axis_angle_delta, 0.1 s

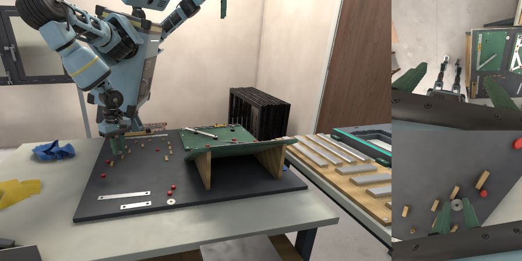R 72 -483 46, 0 0 -100, -57 -82 0, 22. L 482 16 556, 0 0 -100, 0 -100 0, 110. Base. Camera 419 -1247 445, -6 92 -38, 100 6 0

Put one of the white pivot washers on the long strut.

right position: 4.7 1.5 1.1; rotation: 0.00 0.00 1.00 1.0; gripper: 0.0
left position: 0.1 0.0 0.0
base: 0.0 0.0 0.0
